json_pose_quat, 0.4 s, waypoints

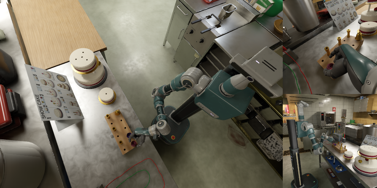R 514 -186 925, 75 13 -65, 17 -98 0, 28, tips 15 17 124, 15 76 125, 6 44 74, -10 40 66, -22 39 60. Base. Camera 567 -173 1822, -35 -21 -91, -65 75 8
{"arm": {"position": [0.514, -0.186, 0.925], "rotation": [0.038, -0.904, -0.079, -0.419], "gripper": 0.028, "thumb": [0.015, 0.017, 0.124], "index": [0.015, 0.076, 0.125], "middle": [0.006, 0.044, 0.074], "ring": [-0.010, 0.040, 0.066], "little": [-0.022, 0.039, 0.060]}, "base": [0.000, 0.000, 0.000]}

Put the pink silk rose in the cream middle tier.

{"arm": {"position": [0.514, -0.186, 0.886], "middle": [0.006, 0.043, 0.074], "little": [-0.021, 0.039, 0.060]}}
